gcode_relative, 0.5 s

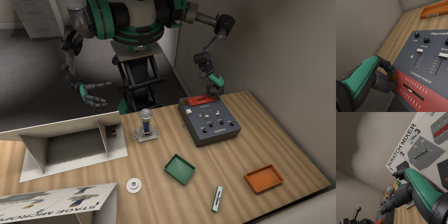R 393 -299 212, 45 88 16, 89 -46 0, 96, tips 15 -12 123, 21 106 124, 4 106 125, -13 107 122, -28 104 102. L 516 222 102, 2 -1 -100, -66 -75 0, 18, tips 14 -29 124, 24 -61 126, 6 -63 125, -10 -43 56, -22 -41 51. Base. Camera 983 -368 744, -54 36 -76, 48 88 8

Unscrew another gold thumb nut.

T2 G91 G1 X0.6 Y0.3 Z-0.2 A-0.2 B0.0 C-2.2 S28.9
T2 M100 (thumb) -1.0 11.9 1.3
T2 M100 (index) -0.4 -11.4 0.6
T2 M100 (middle) 0.1 -8.1 0.4
T2 M100 (ring) 0.1 1.3 1.2
T2 M100 (little) -0.4 0.0 1.0
